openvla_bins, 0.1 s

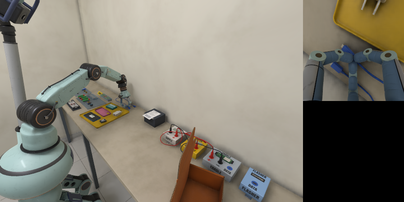R -208 53 1315, 22 96 18, -66 1 75, 4, tips 0 -10 131, 9 4 131, -10 4 131. Base. Camera 629, 1 -90 -43

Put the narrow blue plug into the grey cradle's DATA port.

128 126 127 128 128 128 0 128 128 128 128 128 128 128 128 128 128 128 128
